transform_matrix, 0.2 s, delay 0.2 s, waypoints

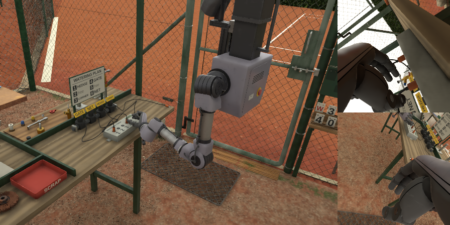R 398 -597 164, -4 1 -100, 21 98 1, 33, tips 15 23 124, 23 71 125, 5 70 125, -11 40 66, -27 38 59. L 539 197 80, 99 16 -5, -16 98 -8, 34, tips 15 -22 124, 23 -71 125, 5 -71 125, -11 -40 66, -27 -38 60. Base. Camera -516 1220 893, 54 -71 -46, -77 -63 7
right matrix: -0.977 0.209 -0.038 0.398 0.209 0.978 0.015 -0.597 0.040 0.007 -0.999 0.164; gripper: 0.033; thumb: 0.015 0.023 0.124; index: 0.023 0.071 0.125; middle: 0.005 0.070 0.125; ring: -0.011 0.040 0.066; little: -0.027 0.038 0.059
left matrix: -0.038 -0.164 0.986 0.539 -0.090 0.983 0.160 0.197 -0.995 -0.082 -0.052 0.080; gripper: 0.034; thumb: 0.015 -0.022 0.124; index: 0.023 -0.071 0.125; middle: 0.005 -0.071 0.125; ring: -0.011 -0.040 0.066; little: -0.027 -0.038 0.060
base: 0.000 0.000 0.000

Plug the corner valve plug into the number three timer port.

right matrix: -0.978 0.206 -0.036 0.397 0.206 0.978 0.017 -0.597 0.038 0.009 -0.999 0.164; index: 0.022 0.071 0.125; ring: -0.012 0.040 0.065
left matrix: -0.036 -0.165 0.986 0.507 -0.090 0.983 0.161 0.213 -0.995 -0.083 -0.050 0.153; gripper: 0.032; thumb: 0.015 -0.023 0.124; index: 0.022 -0.071 0.125; middle: 0.005 -0.072 0.125; ring: -0.012 -0.040 0.066; little: -0.027 -0.037 0.060
